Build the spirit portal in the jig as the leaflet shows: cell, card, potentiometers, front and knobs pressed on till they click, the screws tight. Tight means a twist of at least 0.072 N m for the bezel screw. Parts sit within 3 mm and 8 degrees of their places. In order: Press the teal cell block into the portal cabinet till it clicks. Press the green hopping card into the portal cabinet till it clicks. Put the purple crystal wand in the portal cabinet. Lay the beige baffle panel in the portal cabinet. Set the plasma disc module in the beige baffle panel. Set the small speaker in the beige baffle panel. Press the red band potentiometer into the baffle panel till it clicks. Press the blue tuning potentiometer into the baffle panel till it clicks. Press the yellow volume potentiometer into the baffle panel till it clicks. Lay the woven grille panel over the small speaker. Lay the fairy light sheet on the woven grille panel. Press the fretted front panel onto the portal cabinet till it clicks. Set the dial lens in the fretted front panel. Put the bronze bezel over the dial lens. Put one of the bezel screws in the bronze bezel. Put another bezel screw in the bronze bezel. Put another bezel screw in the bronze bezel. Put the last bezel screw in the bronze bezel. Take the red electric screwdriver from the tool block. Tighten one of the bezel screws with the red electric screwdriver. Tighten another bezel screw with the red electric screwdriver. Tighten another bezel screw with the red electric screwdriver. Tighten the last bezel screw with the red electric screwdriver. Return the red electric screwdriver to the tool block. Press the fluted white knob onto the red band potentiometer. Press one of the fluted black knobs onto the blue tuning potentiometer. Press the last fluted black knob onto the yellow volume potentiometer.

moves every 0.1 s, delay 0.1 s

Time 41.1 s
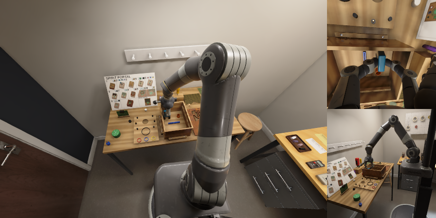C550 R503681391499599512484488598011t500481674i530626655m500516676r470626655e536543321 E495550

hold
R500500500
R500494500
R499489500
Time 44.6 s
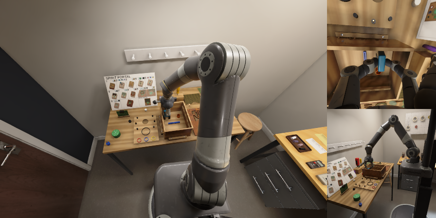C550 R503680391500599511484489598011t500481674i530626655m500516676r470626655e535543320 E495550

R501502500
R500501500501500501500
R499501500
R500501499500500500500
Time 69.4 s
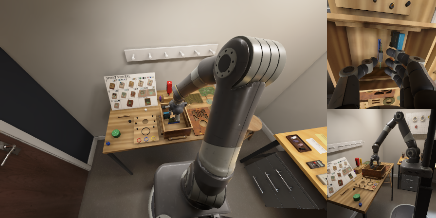C550 R518678378497599513484487598021t500477675i530521678m500521678r470521678e541535307 E495550

hold
hold
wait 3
Rt500496502i500505502m500503501r500506502
Rt500480507i500526506m500520506r500522505
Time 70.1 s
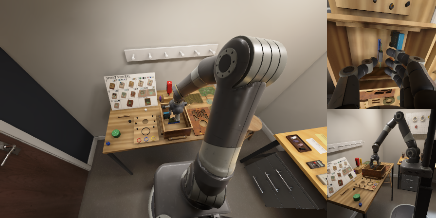C550 R518677378497599513484487598021t500477675i530521678m500521678r470521678e541535307 E495550

Rt500460508i500558503m500545506r500559503
Rt500443502i500586485m500560500r500582488
Rt500448495m500551494r500573481
Rt500465493i500541482r500543481
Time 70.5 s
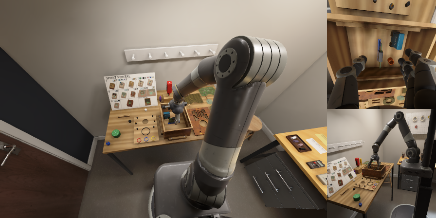C550 R518677378497599513484487598111t500435684i530589678m500570684r470587679e541535307 E495550

Rt500479493i500517489
Rt500490496i500512491r500512491
Rt500495498i500510493r500511491
R498497503500501499500t500506499i500508494m500492500
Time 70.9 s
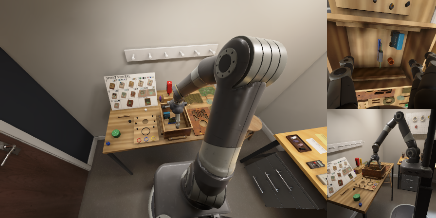C550 R518677378497599513484487598152t500409676i530618662m500590678r470619662e541535307 E495550

R495491508501502499500t500511500m500488500
R493486512502503499500t500511500i500501499m500488500
R492484514502503498500t500510499m500489499
R491484515502503498500t500508500m500489500
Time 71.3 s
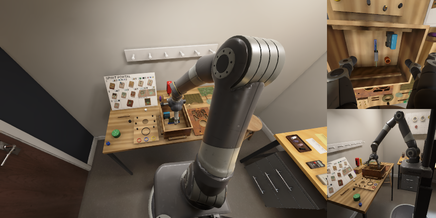C550 R515673382499599515487485598135t500419677i530622659m500577678r470620661e539535306 E495550

R491485515502504498500t500507500m500488500
R491485515501504498500t500506500m500488500
R491485516502503497500t500507499m500488500
R491486516502503497500t500507499m500488500
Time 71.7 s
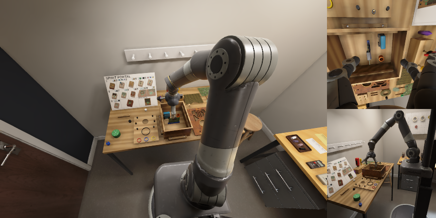C550 R511666388503599517492484598113t500427677i530622659m500563678r470619662e536534306 E495550

R490487516502504498500t500508499m500488500
R490487517502504498500t500508500m500488500
R490488518502503497500t500509500m500488500
R490489518502503497500t500510500m500488500
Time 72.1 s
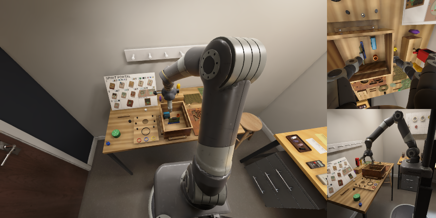C550 R507660396508598519497481598090t500436676i530622659m500549678r470619662e532535307 E495550

R489490519502504498500t500510500m500488500
R489492519502504497500t500510500m500488500
R490493520502503497500t500510500m500488500
R489495520501503497500t500511500m500488500
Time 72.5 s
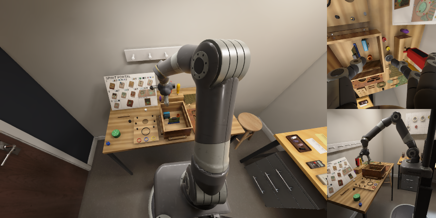C550 R502656404513597521502479598066t500446676i530622659m500535678r470619662e528538312 E495550

R489496521502504497500t500512500m500495500
R489499521502503498500t500512500m500495500
R489500520502503498500t500512500
R492501519t500512500
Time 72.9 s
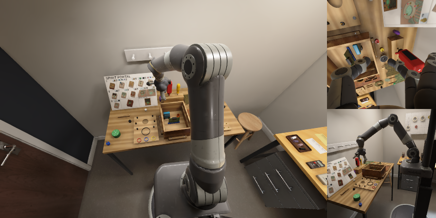C550 R498655413518596522506477597045t500459676i530622659m500527678r470619662e524542318 E495550

R492503516501502499500t500512500
R495503511501501499500t500504499i500502498m500492498r500505496
R497501505t500515495i500499501m500475490r500502498
Rt500503499i500502498m500497499r500505496
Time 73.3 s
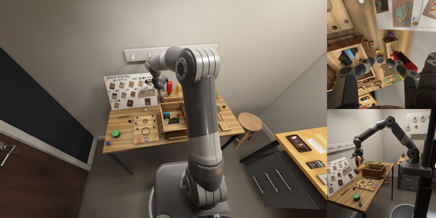C550 R495656419520595523508475597029t500469676i530622659m500522677r470620661e520547323 E495550

Rt500513497i500500499m500489496r500501499
Rt500498502i500503497m500515505r500505496
Ri500505496r500505496
Ri500505496
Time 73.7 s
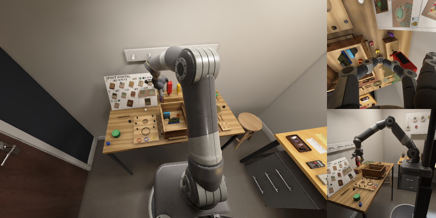C550 R495656419520595523508475597015t500477674i530620662m500516675r470622660e520547323 E495550

Ri500505496r500502498
Ri500501499
Rr500502498
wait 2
R498503506501500501500e504504506
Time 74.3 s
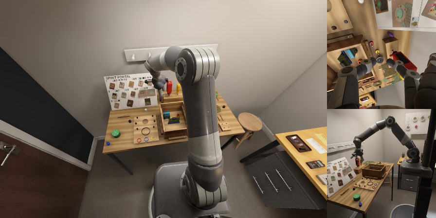C550 R495656419520595523508475597028t500474675i530624657m500525678r470623659e520547323 E495550

R496507513501500503500e504508510
R495511518502501504500e502511513
R493513521502501504500e501513514
R493514521502500505500
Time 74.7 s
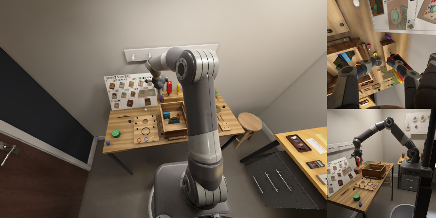C550 R493659424517595525509474596028t500474675i530624657m500525678r470623659e521550327 E495550

R494516522502500506500
R495518521503500506500
R495519520503500505500
R495520518502501505500
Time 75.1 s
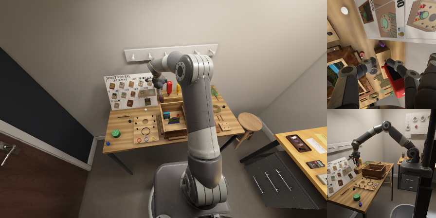C550 R490666434510596527512472595028t500474675i530624657m500525678r470623659e522557334 E495550

R497522516502501505500
R500521513502501505500
R500519509501501504500
R499517505501501503500
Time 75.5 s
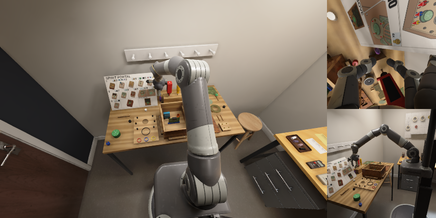C550 R489675441503596529515471594028t500474675i530624657m500525678r470623659e523564340 E495550

R499516503
R500512501
R501508500
hold
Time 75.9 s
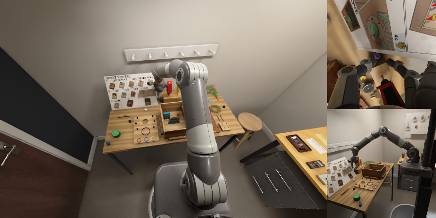C550 R488682443501596529517471594028t500474675i530624657m500525678r470623659e523568343 E495550

hold
R500500500
hold
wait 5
R500505500500499501500
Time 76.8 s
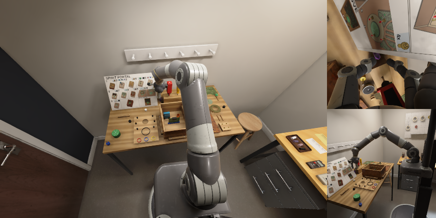C550 R488683443501595530517471594028t500474675i530624657m500525678r470623659e523569344 E495550

R500510499
R501512499500499500500
R500511500500499500500
R500511500
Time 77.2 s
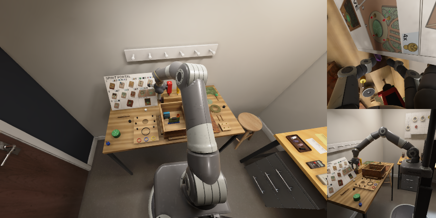C550 R488687442500596530516471594028t500474675i530624657m500525678r470623659e523570344 E495550

R500512500
R500511500
R500509500
R500505500
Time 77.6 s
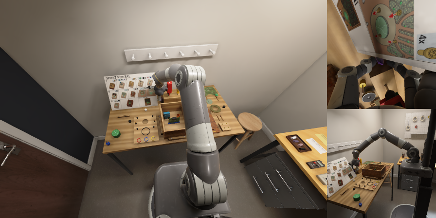C550 R488692443500596529515471594028t500474675i530624657m500525678r470623659e523573346 E495550

hold
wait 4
Rt500504500m500496500r500502498
hold
Rm500496500
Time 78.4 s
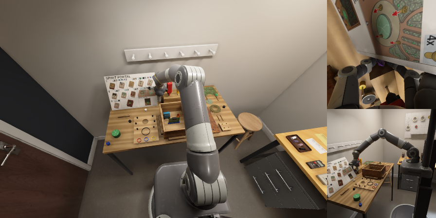C550 R488693443500596530515471594025t500475675i530624657m500523678r470622659e523573347 E495550

Rt500504500m500496500
Rt500504500m500496500
Rt500504500m500496500
Rt500499500m500500501
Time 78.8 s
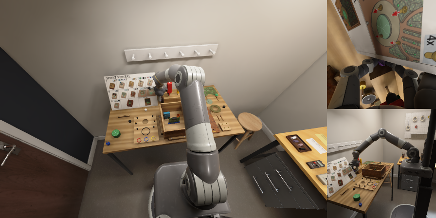C550 R488693443500596530515471594017t500479676i530624657m500519678r470622660e523573347 E495550

Rt500513495i500497502m500479491r500501499
Rt500527487i500494505m500458476r500498502
Rt500537478i500493506m500447461r500494505
Rt500537478i500492506m500451465r500492506
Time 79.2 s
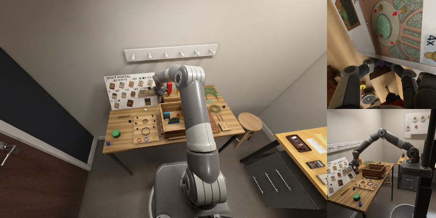C550 R488693443500596529515471594011t500480675i530621660m500514676r470620661e523573346 E495550

Rt500538478i500492506m500451465r500491507
Rt500537479i500492506r500493505
Ri500492505r500493505
Ri500492505r500496503
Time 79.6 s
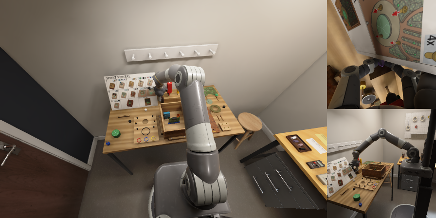C550 R488693443500596530515471594010t500481675i530612667m500514676r470611668e523573347 E495550

Ri500516487r500513489
Rr500512490
Rr500509493
Rr500508493
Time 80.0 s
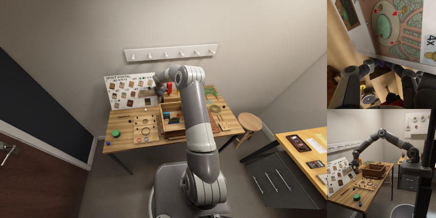C550 R488693443500596530515471594010t500481675i530623659m500514676r470615665e523573347 E495550

Rr500508493
Rr500508493
Rr500508493
hold
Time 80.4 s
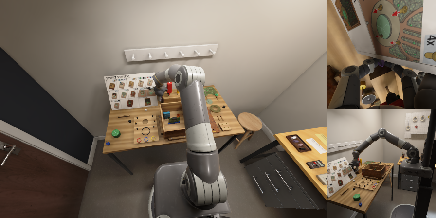C550 R488693443500596530515471594010t500481675i530626655m500514676r470619662e523573347 E495550

hold
hold
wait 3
R500493500
R500487500
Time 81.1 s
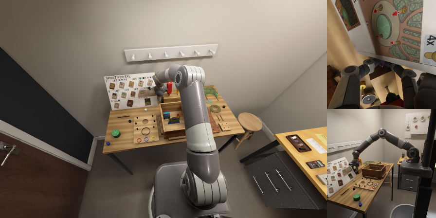C550 R488693443500596530515471594010t500481675i530626655m500514676r470623658e523573347 E495550

R500483499
R501483499
R501482500500500499500
R501481499
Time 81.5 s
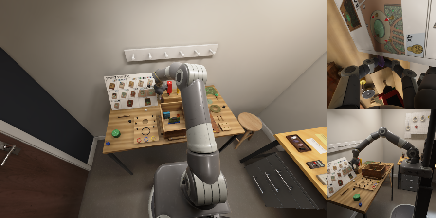C550 R488687442500595530515471594010t500481675i530626655m500514676r470623658e523570345 E495550

R500479498500500497500
R500478495499500495500e496490493
R500473493499500494500
R503470490499501492500
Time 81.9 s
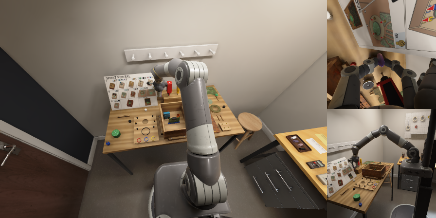C550 R489678441504596529514470594010t500481675i530626655m500514676r470623658e522565341 E495550

R506464484499501490500
R510461478499502489500
R519461471499504491500
R528465464499507495500
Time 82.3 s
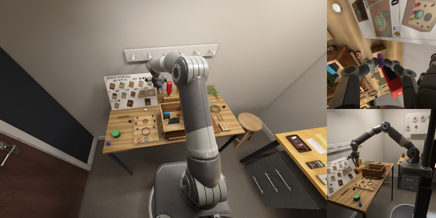C550 R492663435517594528512469594010t500481675i530626655m500514676r470623658e518556333 E495550

R536476459500509498500
R541489456500510500500
R541507457499510502500
R538522460498509502500
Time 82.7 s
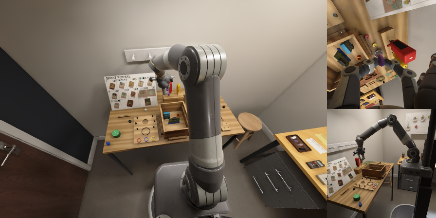C550 R506652418524593527522468592010t500481675i530626655m500514676r470623658e523542318 E495550

R532534465497508501500
R525539471496506501500
R519540477496504501500
R515538482497503501500
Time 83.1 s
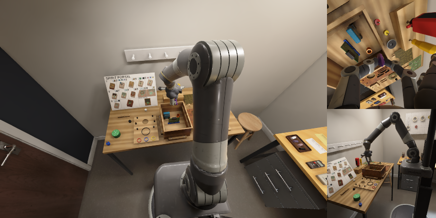C550 R521665402524595521533472590010t500481675i530626655m500514676r470623658e527539313 E495550

R511533486498503500500e503509513
R506527491498502500500
R503520495
R502514498
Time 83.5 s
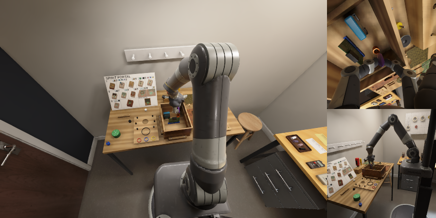C550 R526680396524596516537475590010t500481675i530626655m500514676r470623658e528542319 E495550

R501507499
hold
hold
hold
hold
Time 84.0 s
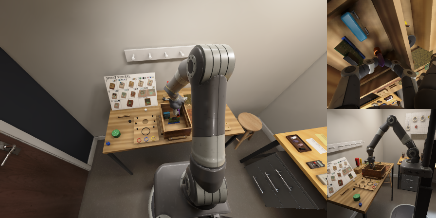C550 R526684395524596516537476590010t500481675i530626655m500514676r470623658e527544321 E495550

hold
R500500501496502501500
R499500502493504503500
R500500502495503502500
R500499501498501501500
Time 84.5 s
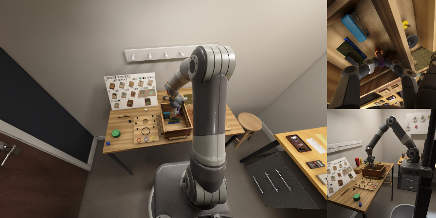C550 R526684395522597509541482590010t500481675i530626655m500514676r470623658e529545323 E495550

R499499499
hold
hold
hold
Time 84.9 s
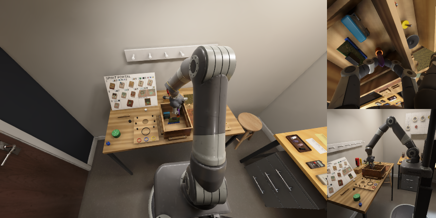C550 R526684395522597508541483590010t500481675i530626655m500514676r470623658e530546323 E495550

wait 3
R500503500
R500506500
R500507500
R500506500
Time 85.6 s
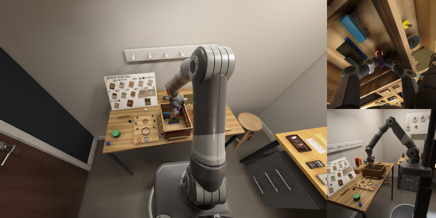C550 R526685395522597508541483590010t500481675i530626655m500514676r470623658e529546324 E495550

R499503500
R498501500
R497500501
hold
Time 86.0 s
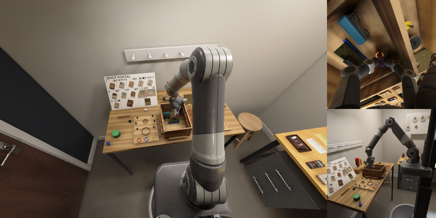C550 R526687396522597508541483590010t500481675i530626655m500514676r470623658e529547325 E495550

R502501499502500506500
R507502498503500513500
R510502497503501514500
R508503498503501512500
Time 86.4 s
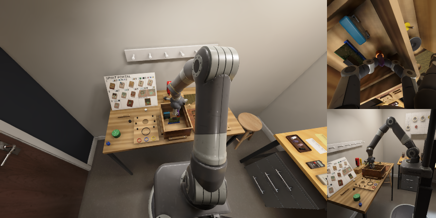C550 R527687395514599510542485589010t500481675i530626655m500515676r470623658e535546324 E495550

R503503499502500507500
hold
hold
hold
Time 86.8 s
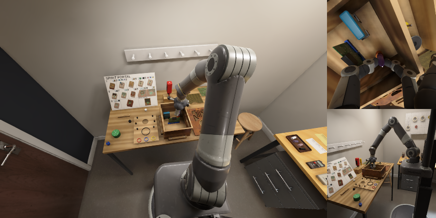C550 R528688395503599513544487589010t500481675i530626655m500515676r470623658e542545323 E495550

R501502500
R501505500
R501506500
R499506500
